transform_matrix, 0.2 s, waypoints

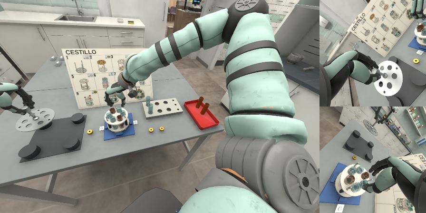R 506 -138 142, -1 0 -100, 69 73 0, 34, tips 12 16 105, 20 62 105, 5 62 105. L 571 119 202, 0 0 -100, -87 50 0, 11, tips 13 -26 104, 21 -50 105, 5 -50 105. Base. Camera 141 -53 495, 52 -47 -71, -60 -79 9
right matrix: -0.728 0.685 -0.005 0.506 0.685 0.728 0.003 -0.138 0.006 -0.002 -1.000 0.142; gripper: 0.034; thumb: 0.012 0.016 0.105; index: 0.020 0.062 0.105; middle: 0.005 0.062 0.105
left matrix: -0.496 -0.868 0.001 0.571 -0.868 0.496 0.001 0.119 -0.002 0.000 -1.000 0.202; gripper: 0.011; thumb: 0.013 -0.026 0.104; index: 0.021 -0.050 0.105; middle: 0.005 -0.050 0.105
base: 0.000 0.000 0.000

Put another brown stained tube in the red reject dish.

right matrix: -0.533 0.846 0.000 0.515 0.846 0.533 -0.002 -0.130 -0.002 -0.001 -1.000 0.143
left matrix: -0.496 -0.868 0.001 0.571 -0.868 0.496 0.000 0.119 -0.001 -0.001 -1.000 0.202; gripper: 0.000; thumb: 0.013 -0.036 0.101; index: 0.019 -0.044 0.104; middle: 0.005 -0.047 0.104
